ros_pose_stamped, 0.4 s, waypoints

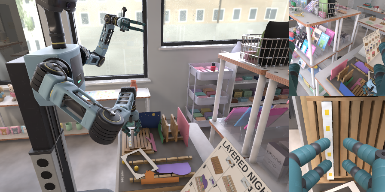R 357 -73 84, 3 3 -100, 100 0 3, 16, tips 19 -16 130, 19 16 130, -19 16 130, -19 -16 130. L 416 268 584, 67 -72 -19, -71 -70 10, 112, tips 19 66 131, 19 -66 131, -19 -66 131, -19 66 131. Base. Camera 352 -891 637, 8 92 -39, 99 -10 -2
right_pose: {position: {x: 0.3569, y: -0.0729, z: 0.0839}, orientation: {x: 0.708, y: 0.706, z: 0.019, w: 0.000}}
right_gripper: {position: 0.0163}
right_thumb: {thumb_x: 0.0186, thumb_y: -0.0164, thumb_z: 0.1304}
right_index: {index_x: 0.0186, index_y: 0.0161, index_z: 0.1301}
right_middle: {middle_x: -0.0186, middle_y: 0.0158, middle_z: 0.1302}
right_ring: {ring_x: -0.0186, ring_y: -0.0155, ring_z: 0.1303}
left_pose: {position: {x: 0.4159, y: 0.2677, z: 0.5843}, orientation: {x: 0.724, y: -0.269, z: 0.569, w: 0.283}}
left_gripper: {position: 0.1117}
left_thumb: {thumb_x: 0.0186, thumb_y: 0.0661, thumb_z: 0.1310}
left_index: {index_x: 0.0186, index_y: -0.0662, index_z: 0.1310}
left_middle: {middle_x: -0.0186, middle_y: -0.0662, middle_z: 0.1310}
left_ring: {ring_x: -0.0186, ring_y: 0.0662, ring_z: 0.1310}
base: {forward: 0.0000, left: 0.0000, turn_left: 0.000}

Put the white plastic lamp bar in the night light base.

right_pose: {position: {x: 0.4244, y: -0.0616, z: 0.0959}, orientation: {x: 0.691, y: 0.710, z: 0.131, w: -0.004}}
right_gripper: {position: 0.0153}
right_thumb: {thumb_x: 0.0186, thumb_y: -0.0158, thumb_z: 0.1303}
right_index: {index_x: 0.0186, index_y: 0.0163, index_z: 0.1311}
right_middle: {middle_x: -0.0186, middle_y: 0.0165, middle_z: 0.1311}
right_ring: {ring_x: -0.0186, ring_y: -0.0156, ring_z: 0.1313}
left_pose: {position: {x: 0.4160, y: 0.2670, z: 0.5845}, orientation: {x: 0.724, y: -0.270, z: 0.569, w: 0.282}}
base: {forward: 0.0007, left: 0.0006, turn_left: -0.001}
